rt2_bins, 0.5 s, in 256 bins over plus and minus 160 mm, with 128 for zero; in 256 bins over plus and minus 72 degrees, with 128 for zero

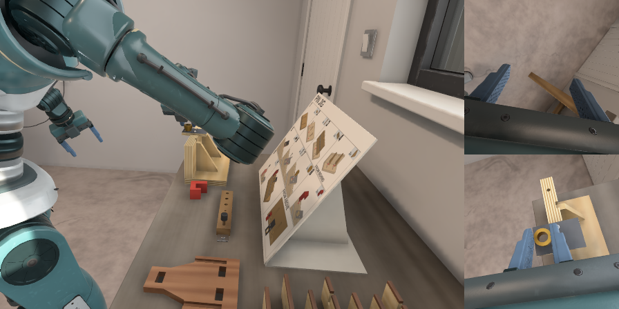R 457 -35 992, 58 42 -70, 59 -81 0, 25. L 299 316 861, 49 9 -87, 83 -36 43, 88. Base. Camera -146 -682 1240, 73 57 -37, 63 -78 5

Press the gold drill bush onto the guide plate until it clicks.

0 128 128 123 128 128 128 255 128 128 128 128 128 128 50 128 128 128
